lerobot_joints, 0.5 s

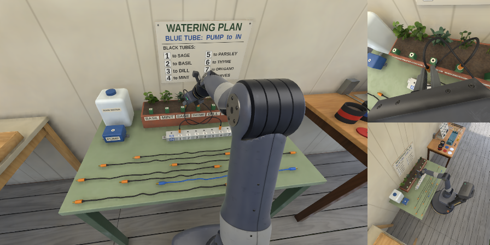R joints 2 29 74 32 46 -51, 656 68 188, 55 36 -75, 55 -84 0, 11. Torso joints 375. Base. Head -6 41. Camera 25 145 609, 75 -7 -66, -10 -100 0
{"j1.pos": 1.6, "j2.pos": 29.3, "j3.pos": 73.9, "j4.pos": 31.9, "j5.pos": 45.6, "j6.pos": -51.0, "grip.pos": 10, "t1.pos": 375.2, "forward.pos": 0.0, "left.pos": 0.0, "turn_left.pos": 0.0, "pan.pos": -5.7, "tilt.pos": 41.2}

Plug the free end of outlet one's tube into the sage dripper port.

{"j1.pos": 0.6, "j2.pos": 35.2, "j3.pos": 69.8, "j4.pos": 35.2, "j5.pos": 40.6, "j6.pos": -52.3, "grip.pos": 0, "t1.pos": 375.2, "forward.pos": 0.1, "left.pos": 0.0, "turn_left.pos": 0.0, "pan.pos": -5.6, "tilt.pos": 41.3}
